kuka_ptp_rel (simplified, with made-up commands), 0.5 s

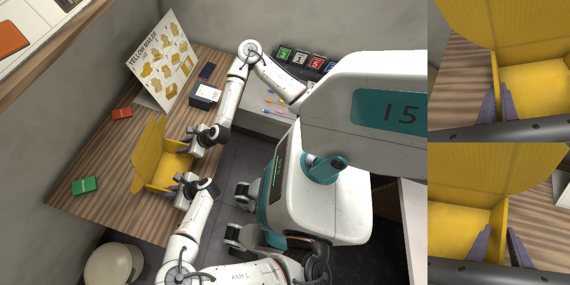R joints 105 27 -119 120 -129 71 103, 503 -95 44, 61 -1 -79, 4 -100 4, 36. L joints 109 23 -128 124 -135 69 118, 493 109 31, 65 3 -76, 4 -100 -1, 9. Torso joints 340. Base. Camera 318 277 874, 5 -47 -88, -96 -28 9

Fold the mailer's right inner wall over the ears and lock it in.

R: PTP_REL {A1 -0.81, A2 -0.28, A3 -1.25, A4 1.14, A5 -3.89, A6 1.60, A7 2.22}
R: GRIP(0.0)
L: PTP_REL {A1 0.00, A2 0.06, A3 -0.03, A4 -0.01, A5 -0.03, A6 -0.06, A7 -0.03}
L: GRIP(7.4)
